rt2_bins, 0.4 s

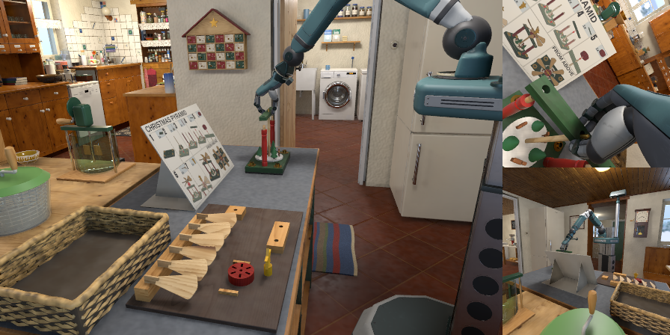R 701 6 231, 5 -26 -96, 93 35 -4, 24, tips 16 26 124, 21 64 126, 4 65 125. Base. Camera -15 1165 479, 54 -77 -34, -83 -56 -3

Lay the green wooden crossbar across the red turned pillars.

0 128 128 120 128 128 128 234 128 128 128 128 128 128 128 128 128 128 128 128
